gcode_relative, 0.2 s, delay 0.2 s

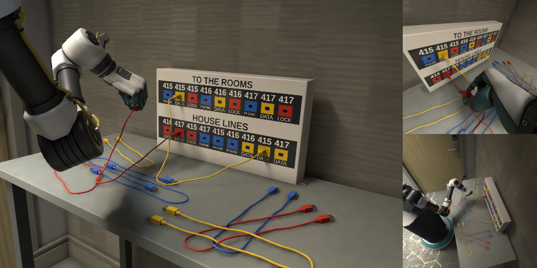R 418 -458 1043, 44 -15 -88, -33 -94 0, 4, tips 16 33 124, 16 58 125, 6 45 62, -10 43 56, -22 41 51. Base. Camera -547 -392 1219, 93 -26 -26, -26 -97 3

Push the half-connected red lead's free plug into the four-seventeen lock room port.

G91 G1 X1.0 Y0.5 Z-0.2 A0.0 B0.0 C0.0 S0.0
M100 (base) -1.2 -1.1 -0.6
